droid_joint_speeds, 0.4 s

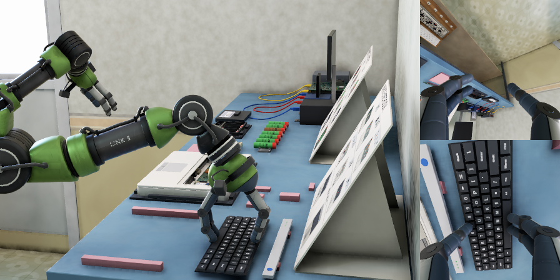R joints 12 8 100 -13 -69 -161, 559 -344 29, 0 0 -100, -86 50 0, 61, tips 0 -40 146, 12 38 147, -12 38 147. L joints 15 -14 134 -48 -90 -84, 415 419 137, 49 28 -83, -40 91 8, 59, tips 0 39 146, 12 -37 147, -12 -37 147. Torso joints 630. Base. Camera 222 -1399 503, 26 93 -26, 96 -28 -3

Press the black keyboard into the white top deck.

[0.00, 0.01, 0.11, 0.01, -0.12, -0.03, 0.63, 0.000, 0.022, -0.004, 0.000, -0.016, -0.004, 0.000, -0.015, -0.004, 0.00, 0.00, 0.00, 0.00, 0.00, 0.00, 0.53, 0.000, 0.000, 0.000, 0.000, 0.000, 0.000, 0.000, 0.000, 0.000, 0.000, 0.000, 0.000, 0.000]
